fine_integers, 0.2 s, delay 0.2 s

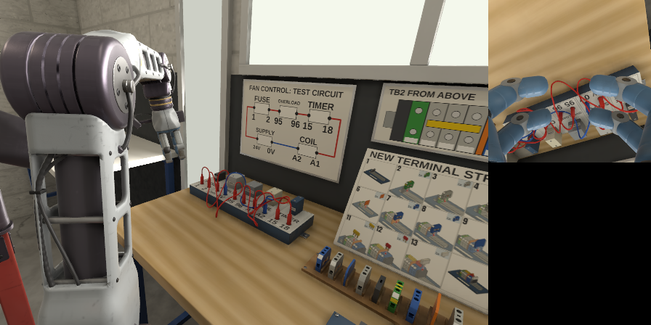R 644 304 1010, 16 -7 -98, 42 91 1, 37, tips 19 -27 131, 18 26 131, -18 27 131, -18 -27 131. Base. Camera 247 -312 1246, 72 62 -32, 66 -75 5
64389,30412,101018,6473,28951,-416,3676,1863,-2665,13078,1842,2611,13078,-1842,2664,13059,-1842,-2677,13100,0,0,0

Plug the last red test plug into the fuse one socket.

done
